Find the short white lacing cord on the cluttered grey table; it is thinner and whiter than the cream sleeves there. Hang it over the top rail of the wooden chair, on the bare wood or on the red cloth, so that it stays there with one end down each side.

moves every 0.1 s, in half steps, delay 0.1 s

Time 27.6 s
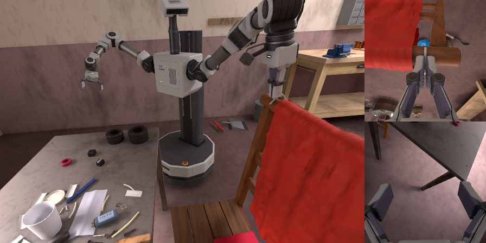C529 R348583529523563426427461444096e361516636 L566545373516599503482500598002e561507448

L499512502499500506500
hold
L499502502499500502512
hold
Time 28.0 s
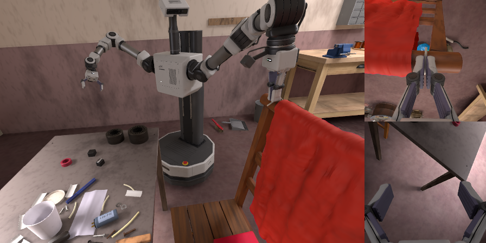C529 R348583529523563426427461444096e361516636 L566547373512599503482500598002e564508449

hold
hold
hold
hold
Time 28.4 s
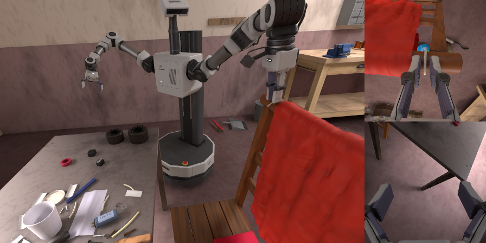C529 R348583529523563426427461444096e361516636 L566547373512599502482500598014e564508449

hold
L498484504
L493470505500500500528
L481452511
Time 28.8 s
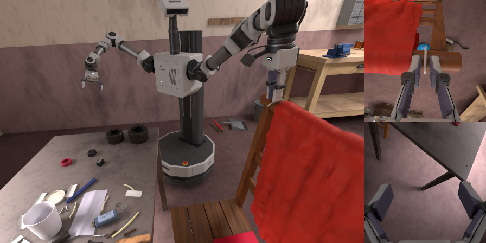C529 R348583529523563426427461444096e361516636 L566546373512599502482500598014e563508449

L471442519498500499540
L460438532500500500540
L455442538500500500540
L462456533500500500531
